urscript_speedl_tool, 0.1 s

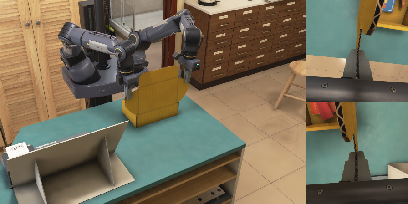R -96 814 1306, 4 100 3, 49 0 -87, 2. L 174 816 1460, -4 100 -2, -53 0 85, 2. Base. Camera 1884, 1 54 84, 100 -2 0

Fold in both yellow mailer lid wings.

speedl(in_tool([0.007, -0.002, 0.007, 0.01, -0.02, 0.08]), a=5) # right
rq_move(252) # right
speedl(in_tool([0.000, 0.000, 0.000, 0.01, 0.00, -0.09]), a=5) # left
rq_move(255) # left
set_base([0.000, 0.000, 0.00])
